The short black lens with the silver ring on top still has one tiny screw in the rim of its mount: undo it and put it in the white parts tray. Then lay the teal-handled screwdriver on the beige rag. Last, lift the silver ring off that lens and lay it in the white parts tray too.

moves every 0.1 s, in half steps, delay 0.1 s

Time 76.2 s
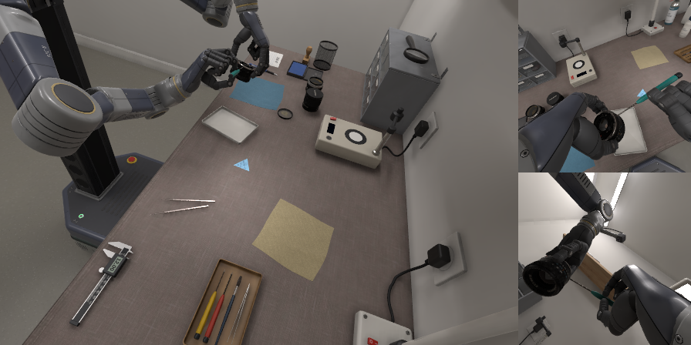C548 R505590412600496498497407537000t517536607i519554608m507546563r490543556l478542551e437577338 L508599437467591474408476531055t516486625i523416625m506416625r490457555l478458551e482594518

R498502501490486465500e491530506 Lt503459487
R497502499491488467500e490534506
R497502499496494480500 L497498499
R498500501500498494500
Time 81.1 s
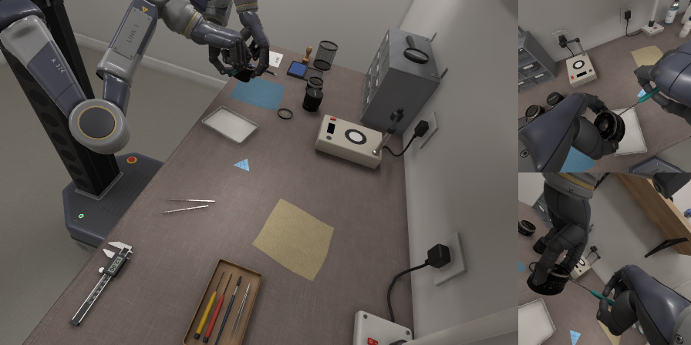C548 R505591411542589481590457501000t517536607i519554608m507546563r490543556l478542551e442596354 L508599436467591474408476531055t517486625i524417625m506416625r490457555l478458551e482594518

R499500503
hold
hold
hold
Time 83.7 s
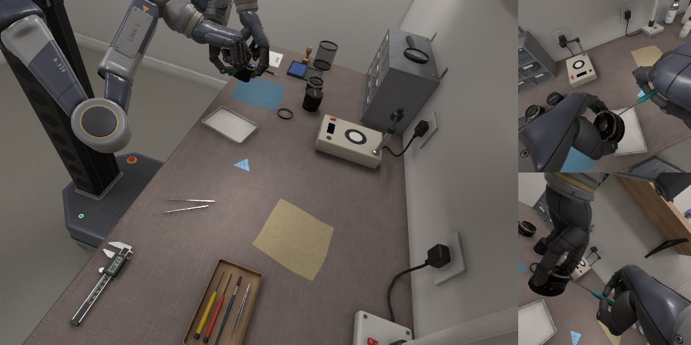C548 R505591412542589481590457501000t517536607i519554607m507546563r490543556l478542551e442595355 L508599436467591474408476531055t515486625i524417625m505416625r490457555l478458551e482594518

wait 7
R497498499
hold
hold
R497498497
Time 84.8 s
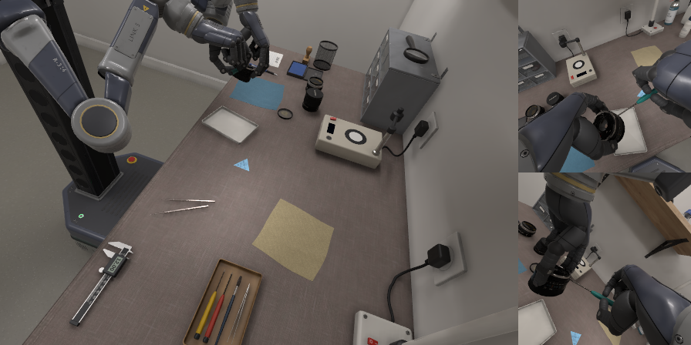C548 R505591412542589481590457501000t517536607i519554607m507546563r490543556l478542551e442595355 L508599436467591474408476531055t515486625i524417625m505416625r490457555l478458551e482594518

hold
R496498495
R496498495
hold
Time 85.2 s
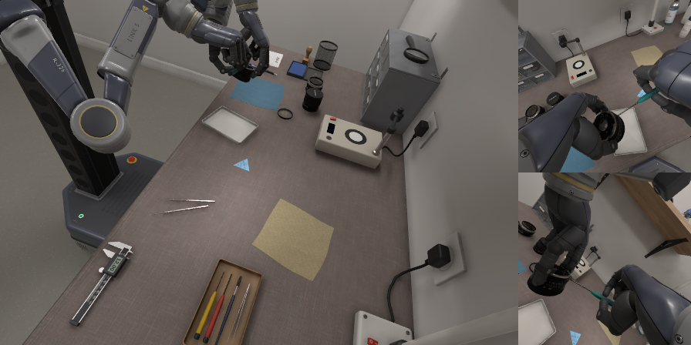C548 R504590411542589481590457501000t518536607i519554607m507546563r490543556l478542551e442595354 L508599436467591474408476531055t515486625i524417625m505416625r490457555l478458551e482594518

R498498501
hold
hold
R496500501
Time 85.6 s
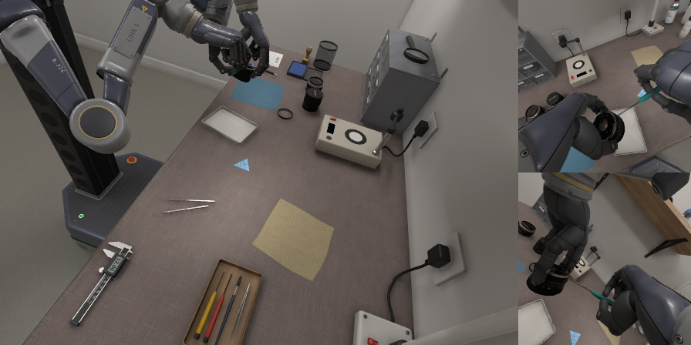C548 R504590411542589481590457501000t518536607i519554607m507546563r490543556l478542551e442595355 L508599436467591474408476531055t515486625i524417625m505416625r490457555l478458551e482594518

hold
hold
R498498501
Rt502510495i502491495
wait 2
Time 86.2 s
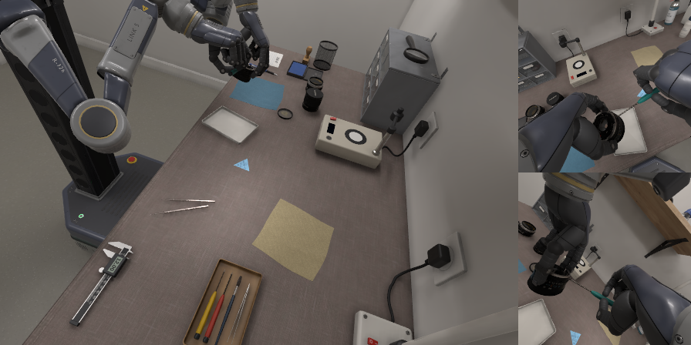C548 R504591411542589481590457501000t518536607i521554608m507546563r490543556l478542551e442595355 L508599436467591474408476531055t515486625i524417625m505416625r490457555l478458551e482594518

R498500501
hold
R498500501
hold
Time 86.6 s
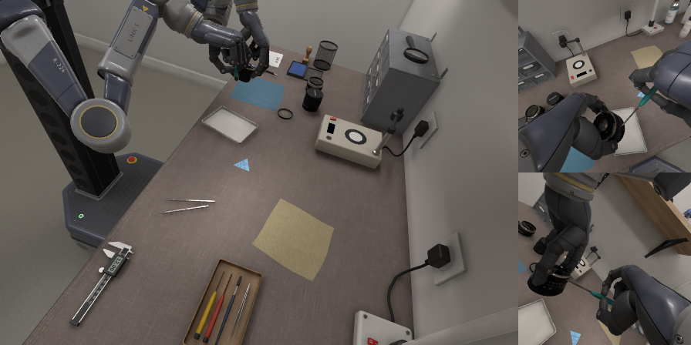C548 R505591412542589481590457501000t518536607i522554608m507546563r490543556l478542551e442596355 L508599436467591474408476531055t515486625i524417625m505416625r490457555l478458551e482594518

hold
R498498501
Ri499491493
hold
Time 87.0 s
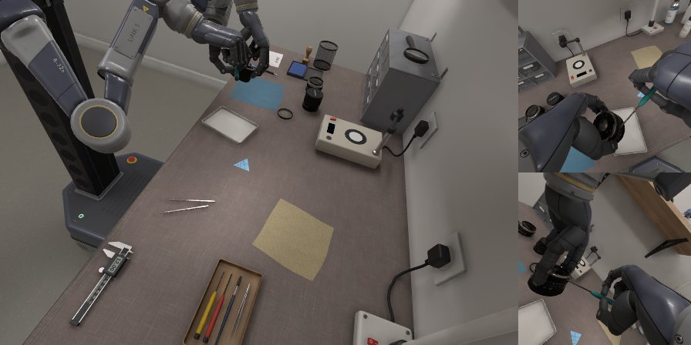C548 R505591412542589481590457501000t518536607i522554608m507546563r490543556l478542551e442595355 L508599436467591474408476531055t515486625i524417625m505416625r490457555l478458551e482594518

hold
Rt502508496i501492494
R497498497
R496498495t502507496i502493495
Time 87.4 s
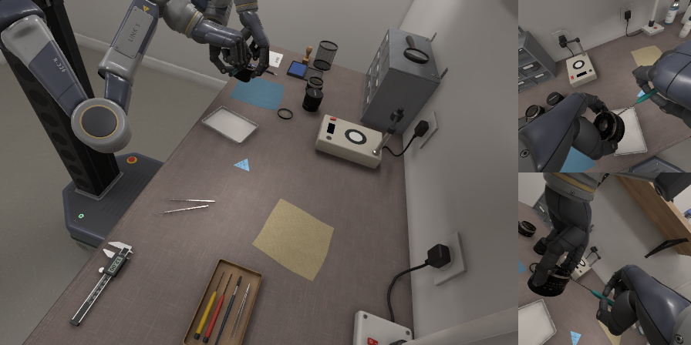C548 R505591412542589481590457501000t518536607i519554608m507546563r490543556l478542551e442595355 L508599436467591474408476531055t515486625i524417625m505416625r490457555l478458551e482594518

R496498495t501507497
R497498497i501493496
hold
hold
